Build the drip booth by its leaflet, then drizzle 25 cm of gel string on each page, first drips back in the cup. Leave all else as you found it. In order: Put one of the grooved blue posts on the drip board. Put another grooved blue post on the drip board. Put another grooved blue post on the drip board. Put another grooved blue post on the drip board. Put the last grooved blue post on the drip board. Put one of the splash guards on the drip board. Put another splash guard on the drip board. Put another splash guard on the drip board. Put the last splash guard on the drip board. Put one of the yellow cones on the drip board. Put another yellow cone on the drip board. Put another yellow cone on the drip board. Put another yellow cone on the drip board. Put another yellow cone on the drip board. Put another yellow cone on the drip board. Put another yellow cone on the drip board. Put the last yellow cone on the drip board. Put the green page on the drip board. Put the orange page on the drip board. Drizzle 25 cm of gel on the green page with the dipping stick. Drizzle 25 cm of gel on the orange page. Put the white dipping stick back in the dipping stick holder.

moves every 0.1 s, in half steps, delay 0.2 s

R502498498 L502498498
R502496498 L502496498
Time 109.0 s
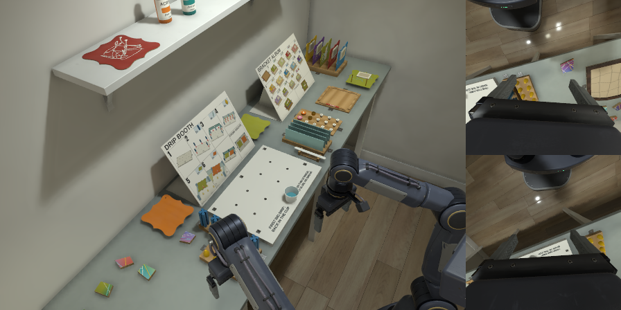C544 R558726403500600500419500442110e629695385 L483728358500600500419500441110e522696296

R502488500e500488500 L502488500e500488500
R502476500e500476500 L502476500e500476500
R502464498e500464500 L502464498e500464500
R502456498e498460500 L502454498e500460502
R502446498e496458501 L502446498e497458504
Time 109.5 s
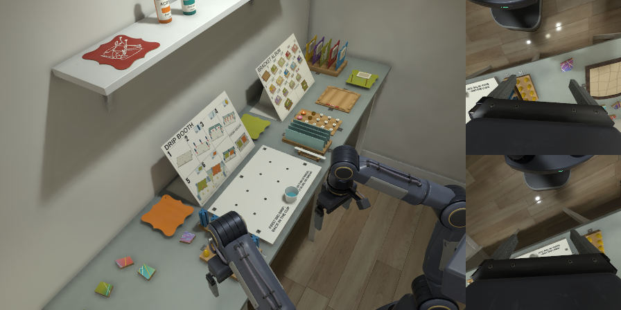C544 R558721403500600500419500442110e628690385 L483723358500600500419500441110e522692296

R502448500e496458501 L502448500e497458504
R502452500e498456500 L502452500e500456502
R502458498e500456500 L502456498e500456500
R502456498e500456500 L502456498e500456500
R502454498e500456500 L502454498e500456500
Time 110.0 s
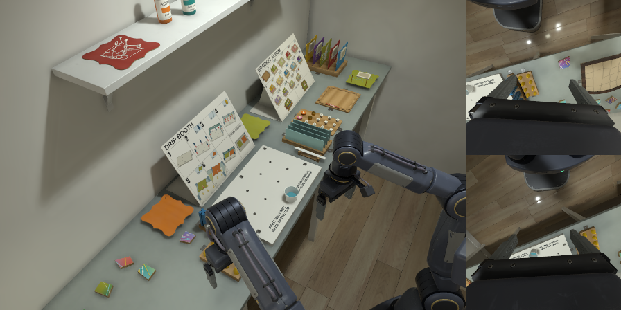C544 R558709403500600500419500441110e628679385 L483710358500600500419500442110e521681296

R502454498e500456500 L502454500e500456502
R502454498e500456500 L502454498e500456502
R502458500e500458500 L502458498e500458500
R502456500e500458500 L502456498e500458500
R502458498e500458500 L502456500e500458502
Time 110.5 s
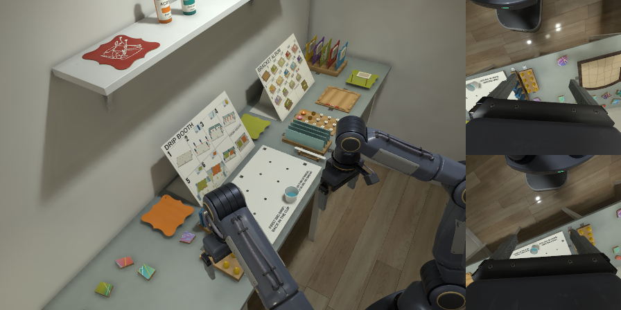C544 R558697404500600500419500442110e628668385 L483699358500600500419500442110e521670296

R502456498e500458500 L502456500e500458502
R502460498e500458500 L502460498e500458500
R502458498e500458500 L502458498e500458498
R502458498e500458500 L502458498e500458500
R502456498e500458500 L502456498e500458500
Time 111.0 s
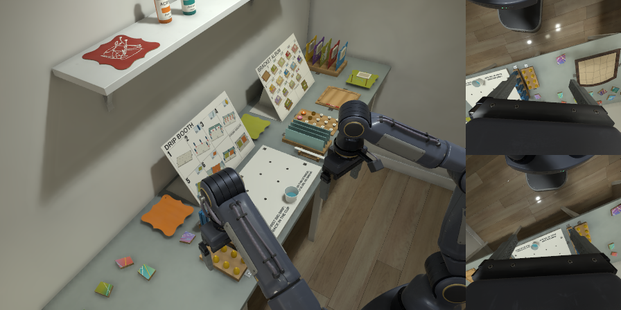C544 R558686403500600500419500442110e628657385 L483688358500600500419500442110e522659296

R502460498e500458500 L502458498e500458500
R502468498e504458501 L502466498e501458496
R502478500e504468501 L502478498e501468496
Le500484498
hold
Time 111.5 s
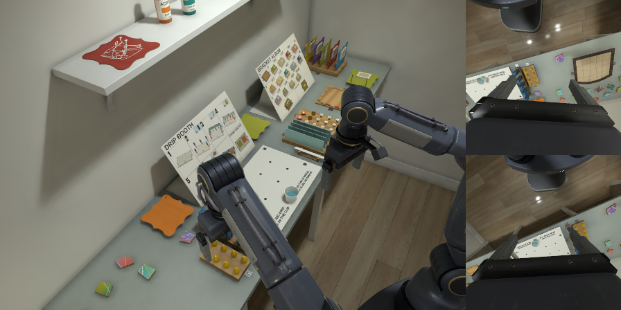C544 R558677403500600500419500442110e629646385 L483679358500600500419500441110e522648295

R502498498
hold
hold
B501498501
B505493504
B512485510
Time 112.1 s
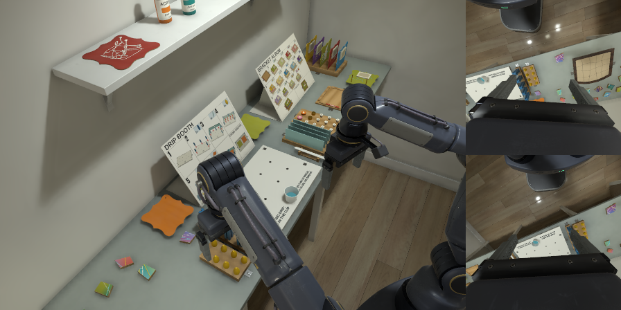C544 R558677403500600500419500441110e629646385 L483679358500600500419500441110e522648296

L503498505 B518477515
B524468520
B529462523
B534456528
B537452531
